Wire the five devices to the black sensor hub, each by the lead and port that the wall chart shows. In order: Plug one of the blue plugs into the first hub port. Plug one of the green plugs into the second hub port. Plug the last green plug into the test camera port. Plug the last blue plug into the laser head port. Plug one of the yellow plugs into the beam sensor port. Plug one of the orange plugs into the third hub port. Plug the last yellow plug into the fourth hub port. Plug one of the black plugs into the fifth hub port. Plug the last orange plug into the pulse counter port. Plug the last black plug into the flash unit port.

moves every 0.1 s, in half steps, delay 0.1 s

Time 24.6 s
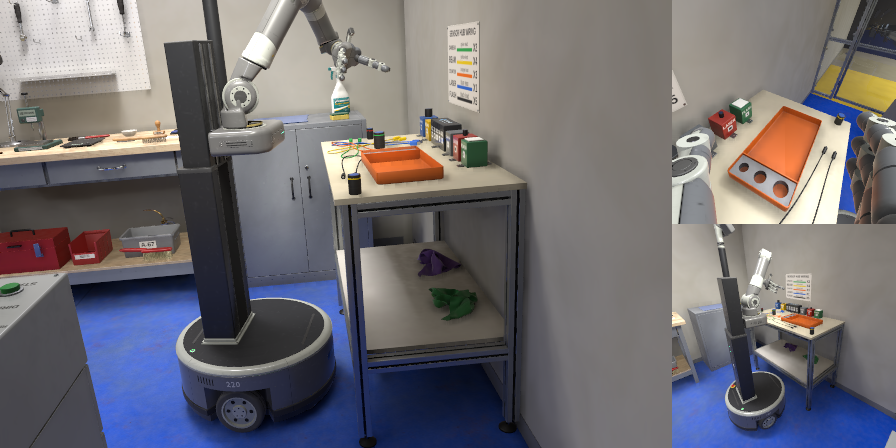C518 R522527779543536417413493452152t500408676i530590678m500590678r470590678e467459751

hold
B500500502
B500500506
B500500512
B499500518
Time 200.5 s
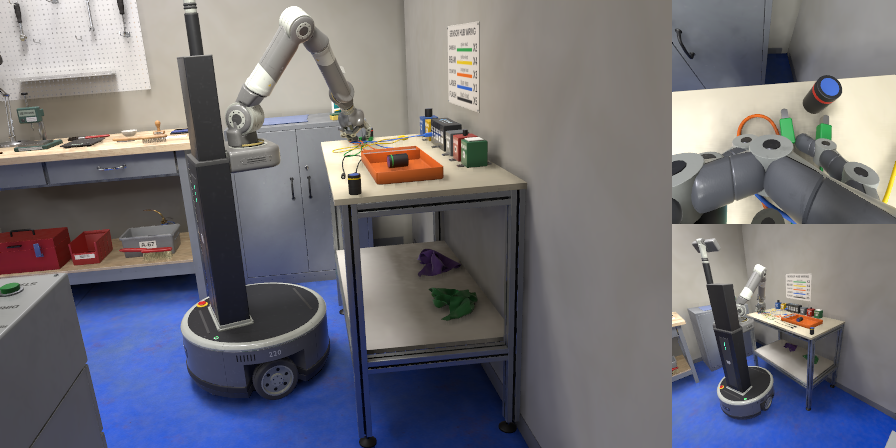C518 R517606879525577559597482482015t500485665i530448560m500523679r470447559e464485776

Rm500498498
Rm500497498
Rm500497498
hold
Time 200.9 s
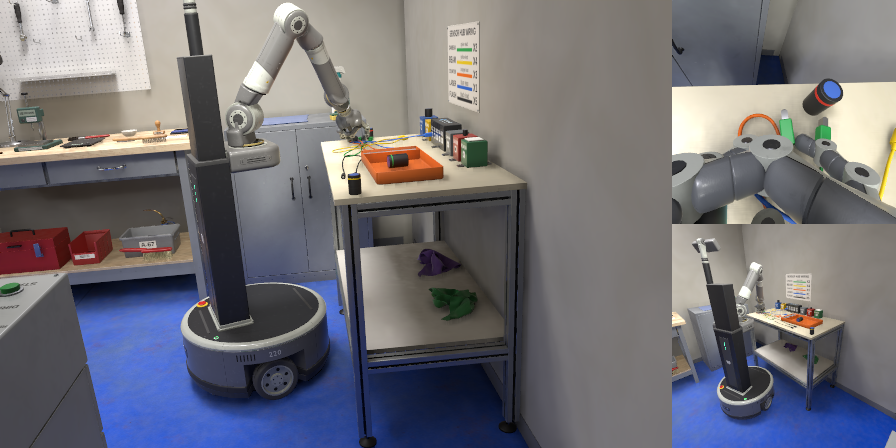C518 R517606880530575559595475482013t500486665i530448560m500522677r470447559e460482782

Rt500497500m500498500
R503504500t500497498m500498501
R503500500t500495498m500499502
R504498502t500498500m500499502
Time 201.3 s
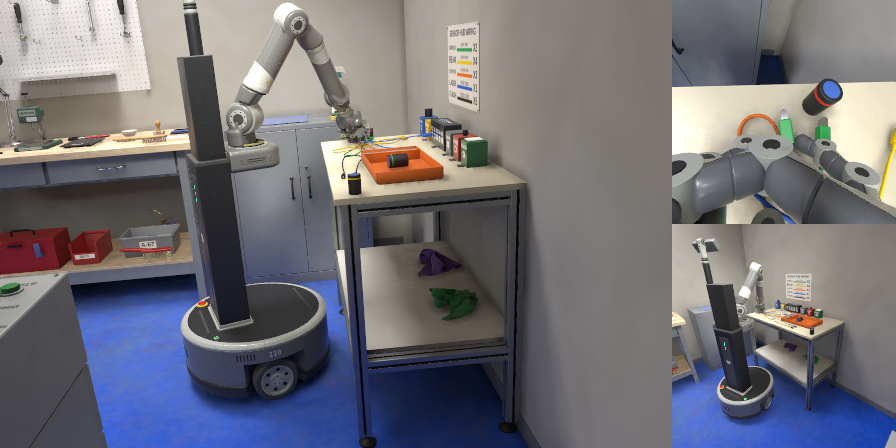C518 R517606880530575559595475482014t500485664i530448560m500522678r470447559e460482782

R501496504t500500502m500501502
R500498506t500502500m500501500
Rm500501499
Rt500501499
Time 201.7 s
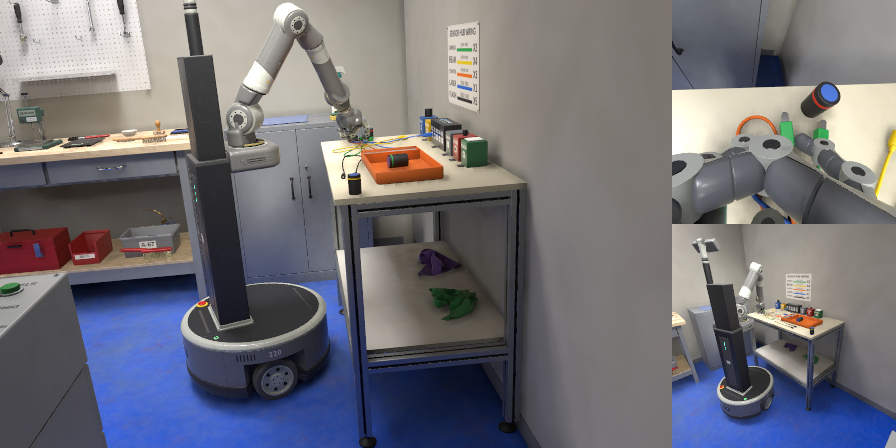C518 R517605880531575559595475482015t500484663i530448560m500522680r470447559e460482782

R500500500500500500500m500500499
hold
Rt500500501
hold
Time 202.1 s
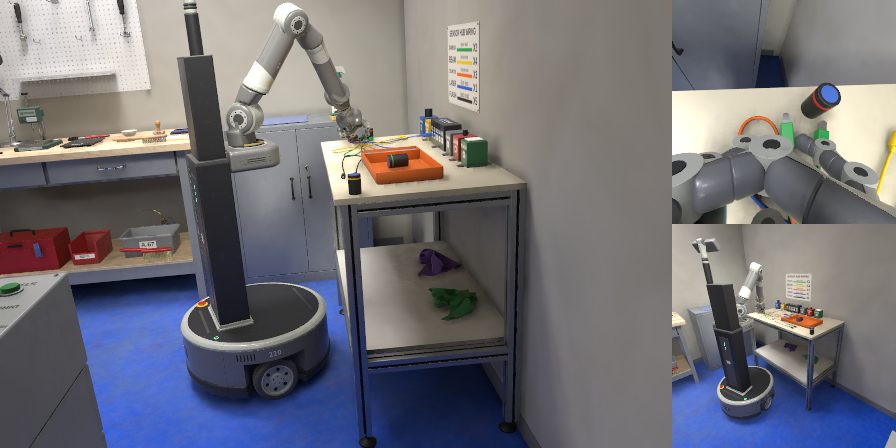C518 R517605881530575559595475482014t500485662i530448560m500522678r470447559e460482782

Rt500499501
R501504501500502497500t500499501
R503504503499506493500t500499502
R501502504499506493500
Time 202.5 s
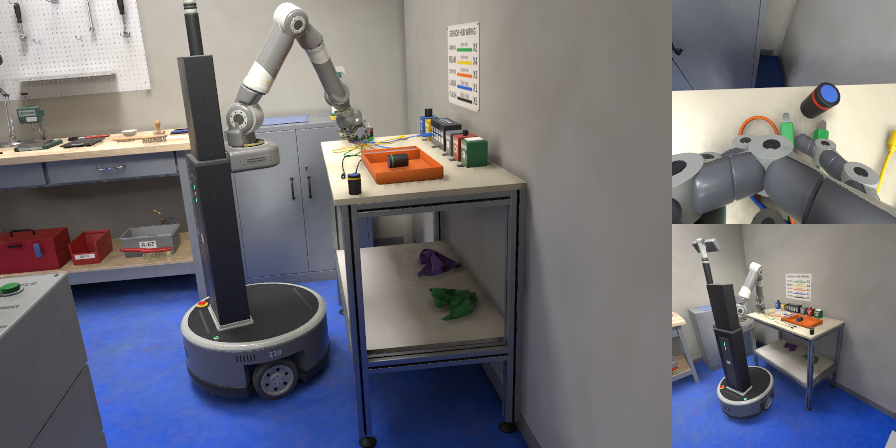C518 R518605881531575559595475481014t500485664i530448560m500522678r470447559e460481783

R500500503500504494500t500499502
R503502500t500498502
R503502500500502497500
hold
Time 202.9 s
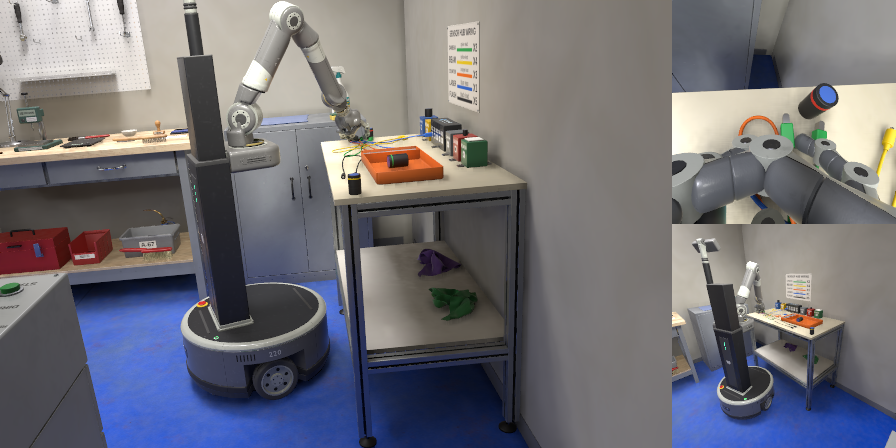C518 R518605881536574558593471479015t500485665i530448560m500522678r470447559e456479789

hold
Rt500505501m500496500
Rt500514499m500494500
Rt500513499
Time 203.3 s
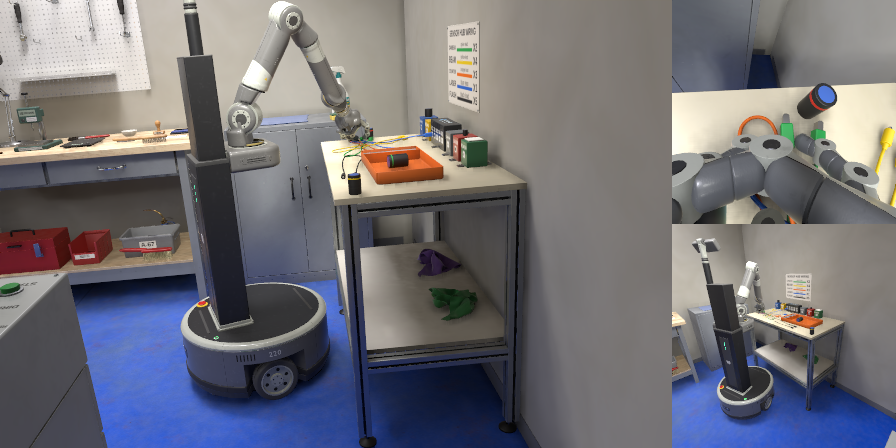C518 R518605881537573557593471478014t500485666i530448560m500522678r470447559e455479790

Rt500517496m500492499
Rt500521491m500485496
Rt500523487m500483495
Rt500520488
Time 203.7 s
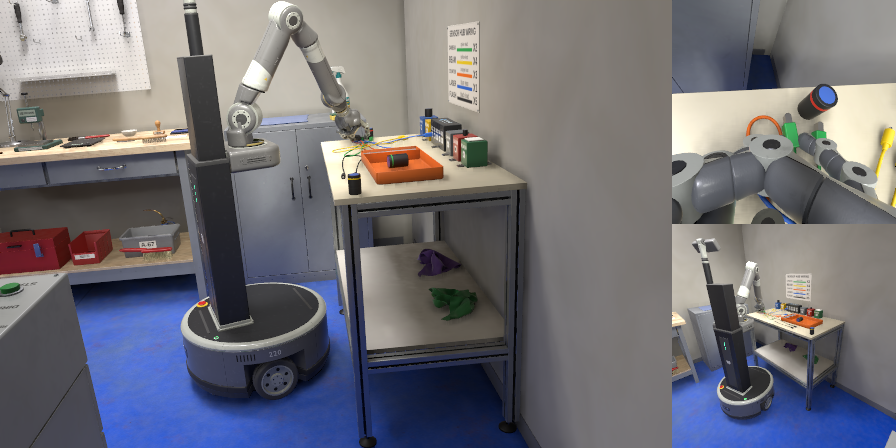C518 R518605881537573557593470478007t500496667i530448560m500526681r470447559e455479790

Rt500515490
Rt500509493
hold
hold
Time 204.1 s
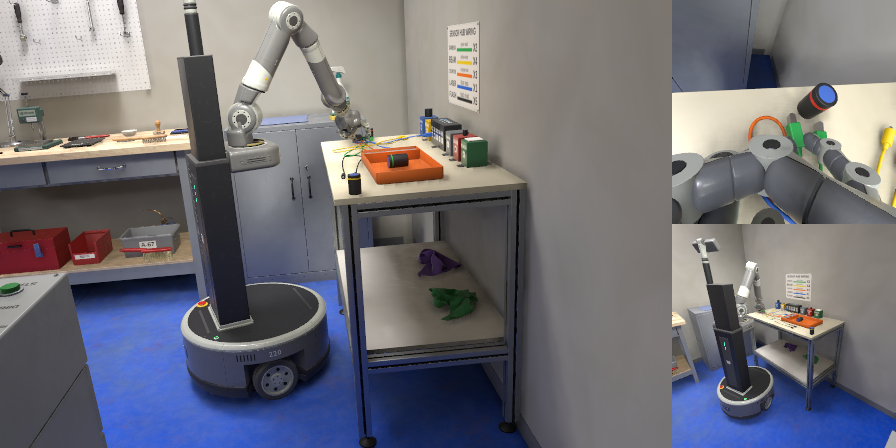C518 R518605881537573557593470478007t500501665i530448560m500531682r470447559e455479790

R497496500
R492490500
R486482499501494501500
R483478499501490501500
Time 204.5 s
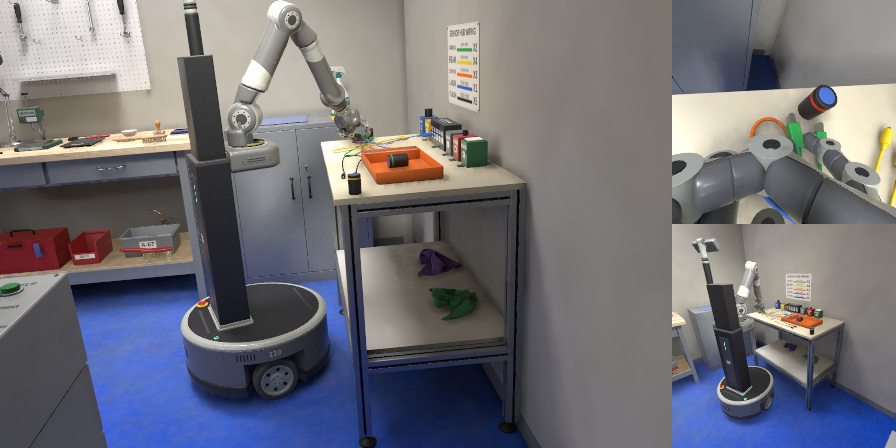C518 R517604881536573558593470479007t500501665i530448560m500531682r470447559e454478790

R483482497504484502500
R482488501504478502500
R487488498504478502500
R486490499506474503500
